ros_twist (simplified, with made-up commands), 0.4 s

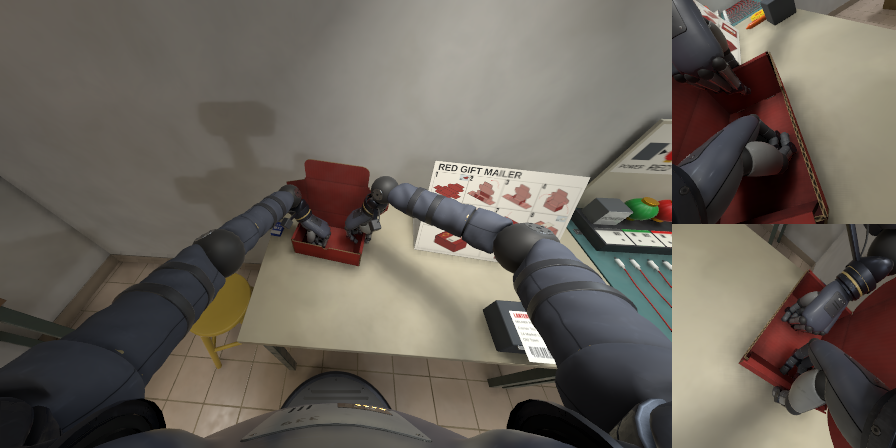R 564 -86 833, -7 -30 -95, 22 93 -31, 9, tips 15 32 123, 16 68 125, 6 43 70, -10 40 63, -22 40 56. L 568 68 770, -20 12 -97, 12 99 10, 0, tips 35 -66 99, 21 -42 64, 5 -40 64, -10 -37 59, -22 -37 55. Base. Head 0 50. Camera 121 0 1442, 65 0 -76, 0 -100 0

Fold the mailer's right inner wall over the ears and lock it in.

right_twist: {linear: {x: 0.001, y: 0.004, z: -0.017}, angular: {x: 0.00, y: 0.00, z: 0.00}}
right_gripper: {position: 0.000}
right_thumb: {thumb_x: 0.000, thumb_y: 0.009, thumb_z: -0.002}
right_index: {index_x: 0.000, index_y: -0.008, index_z: -0.002}
right_middle: {middle_x: 0.001, middle_y: 0.000, middle_z: -0.009}
right_ring: {ring_x: 0.000, ring_y: 0.002, ring_z: -0.010}
right_little: {little_x: 0.002, little_y: 0.002, little_z: -0.006}
left_twist: {linear: {x: 0.000, y: 0.000, z: 0.000}, angular: {x: 0.00, y: 0.00, z: 0.00}}
left_gripper: {position: 0.000}
left_thumb: {thumb_x: 0.003, thumb_y: 0.000, thumb_z: 0.000}
left_index: {index_x: 0.000, index_y: 0.000, index_z: 0.000}
left_middle: {middle_x: 0.000, middle_y: 0.000, middle_z: 0.000}
left_ring: {ring_x: 0.000, ring_y: 0.000, ring_z: 0.000}
left_little: {little_x: 0.000, little_y: 0.000, little_z: 0.000}
cmd_vel: {linear: {x: 0.000, y: 0.000}, angular: {z: 0.000}}
head: {pan: 0.00, tilt: 0.00}
